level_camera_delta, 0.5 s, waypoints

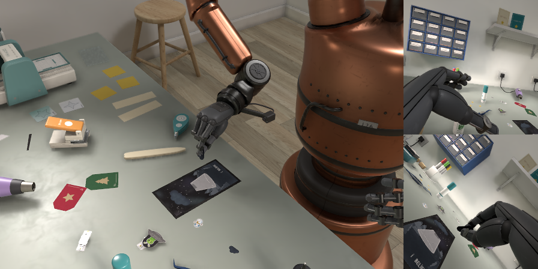R 1 578 662, -40 78 -49, -48 -63 -61, 0, tips 14 39 103, 13 49 104, 6 37 53, -9 36 47. L 268 451 424, -82 33 47, 57 36 74, 81, tips 13 10 103, 18 -89 104, 3 -89 105, -11 -90 102. Camera 643, 0 63 78, 100 0 0

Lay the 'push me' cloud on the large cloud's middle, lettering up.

R452531422512497490500t500504499i500496499m500500500r500500500 L500500500
